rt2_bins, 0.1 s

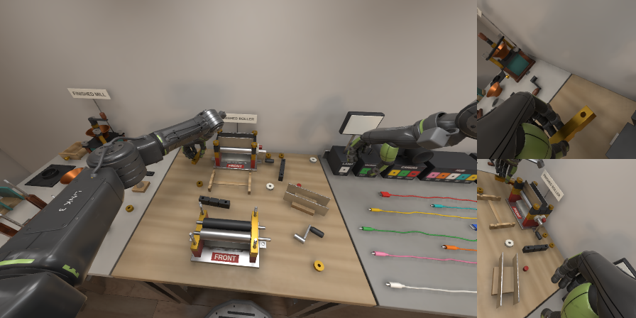R 456 -307 233, 0 0 -100, 87 50 0, 39, tips 15 20 125, 21 74 125, 4 74 125, -13 75 122, -28 77 109. L 647 227 74, 0 1 -100, -35 -94 -1, 13, tips 16 -33 124, 21 -62 125, 4 -60 125, -12 -57 122, -28 -57 109. Base. Camera 108 5 550, 74 6 -67, 8 -100 0

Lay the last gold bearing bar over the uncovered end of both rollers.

0 128 128 128 128 128 128 150 128 128 128 128 128 128 128 128 128 128 128 128 128 128 128 121 122 146 128 127 125 255 128 128 128 128 128 128 128 128 128 128 128 128 128 128 128 128 128 128
